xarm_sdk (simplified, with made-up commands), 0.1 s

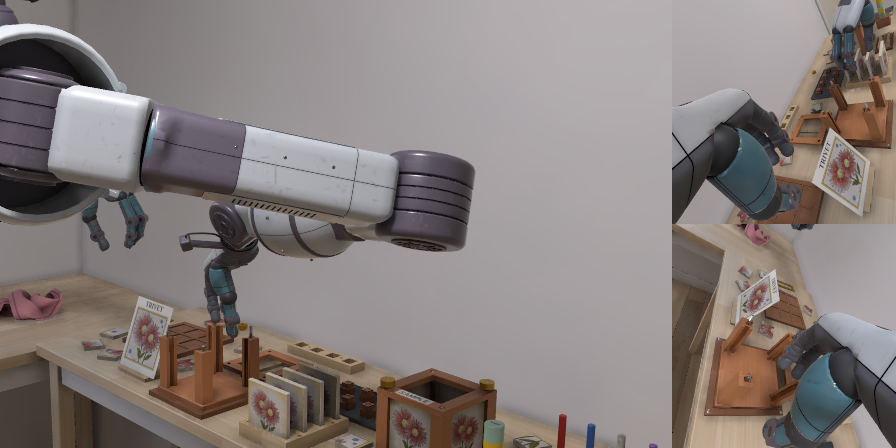R 463 84 184, 10 -1 -100, 34 94 2, 67, tips 22 17 153, 33 106 155, 9 103 155. L 434 474 271, 13 -12 -98, -71 68 -17, 36, tips 22 -30 153, 34 -86 155, 9 -86 154. Base. Camera -369 -1225 652, 63 76 -18, 77 -64 2
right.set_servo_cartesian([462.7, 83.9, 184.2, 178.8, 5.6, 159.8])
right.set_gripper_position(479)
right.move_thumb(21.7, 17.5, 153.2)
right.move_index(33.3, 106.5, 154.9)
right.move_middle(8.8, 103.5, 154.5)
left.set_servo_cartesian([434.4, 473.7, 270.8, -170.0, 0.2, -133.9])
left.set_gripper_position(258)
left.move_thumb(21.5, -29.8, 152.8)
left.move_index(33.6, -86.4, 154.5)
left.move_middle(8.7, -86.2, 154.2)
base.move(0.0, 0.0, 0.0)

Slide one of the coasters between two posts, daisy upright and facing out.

right.set_servo_cartesian([469.7, 73.9, 184.2, 179.1, 5.2, 153.8])
right.set_gripper_position(364)
right.move_thumb(21.7, 25.5, 153.2)
right.move_index(33.3, 96.5, 154.9)
right.move_middle(8.8, 92.5, 154.5)
left.set_servo_cartesian([434.6, 473.5, 271.1, -170.0, 0.2, -133.9])
left.set_gripper_position(260)
left.move_thumb(21.7, -29.9, 153.0)
left.move_index(33.6, -85.9, 154.6)
left.move_middle(8.7, -86.5, 154.3)
